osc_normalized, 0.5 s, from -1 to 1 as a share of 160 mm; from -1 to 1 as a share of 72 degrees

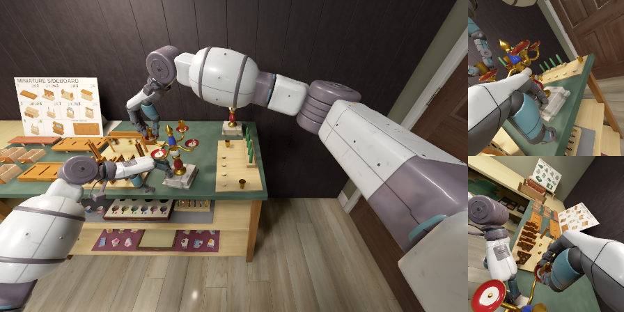R 846 17 226, 0 1 -100, 65 76 1, 11, tips 18 42 152, 34 74 154, 8 74 154. L 770 41 42, 13 -34 -93, -30 88 -36, 61, tips 22 -17 153, 30 -99 155, 6 -99 154. Base. Head -24 40. Camera 218 -35 560, 71 -32 -64, -41 -91 0

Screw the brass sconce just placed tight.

[-0.001, -0.001, -0.002, 0.000, 0.005, -0.219, 1.00, 0.002, -0.007, 0.006, -0.002, 0.006, 0.007, 0.000, 0.000, 0.000, 0.000, 0.000, 0.000, 0.000, 0.000, 0.000, 0.04, 0.000, 0.000, 0.000, 0.000, 0.000, 0.000, 0.000, 0.000, 0.000, 0.000, 0.000, 0.000, 0.000, 0.000]
